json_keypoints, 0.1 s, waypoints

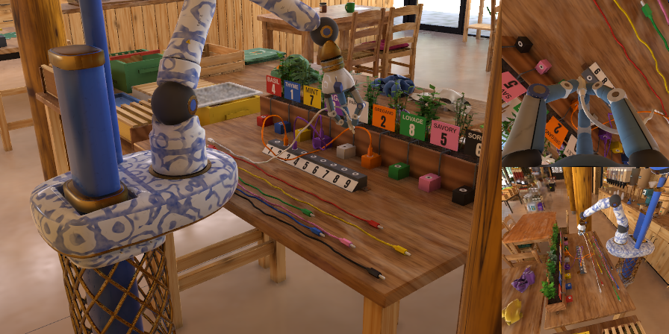R 499 -151 1029, 14 -24 -96, -31 91 -27, 4, tips 0 -19 145, 5 3 145, -5 0 144. Base. Camera -537 -1203 1505, 52 77 -38, 82 -57 -4
{"arm": {"points": [482.5, -122.5, 1144.3, 502.7, -161.9, 1032.1, 495.3, -140.2, 1025.7], "thumb": [0.0, -19.3, 144.6], "index": [4.5, 2.8, 145.3], "middle": [-5.1, 0.1, 144.5]}, "base": [0.0, 0.0, 0.000]}

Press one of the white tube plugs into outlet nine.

{"arm": {"points": [507.3, -133.0, 1157.6, 535.6, -171.3, 1043.7, 512.0, -119.1, 1035.1], "thumb": [0.0, 9.3, 126.8], "index": [-31.8, -18.2, 106.9], "middle": [32.2, -17.7, 104.2]}, "base": [-0.8, -0.5, -0.001]}
